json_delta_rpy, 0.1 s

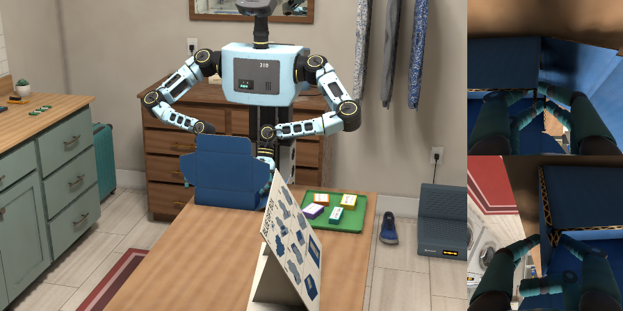R 493 -100 910, 56 14 -82, -13 99 8, 23, tips 19 -13 131, 19 27 132, -19 -21 85, -19 -49 131. L 459 123 900, 46 1 -89, -2 100 0, 0, tips 18 -6 122, 19 -19 128, -19 -7 127, -19 7 127. Base. Camera 2436 727 1842, -88 -31 -36, -33 94 -1

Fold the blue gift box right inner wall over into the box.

{"right": {"position": {"x": -0.2, "y": 0.3, "z": -2.1}, "rotation": {"roll": -0.4, "pitch": 0.1, "yaw": -0.4}, "grip": 0.09, "thumb": {"thumb_x": -1.1, "thumb_y": -2.5, "thumb_z": 1.3}}}
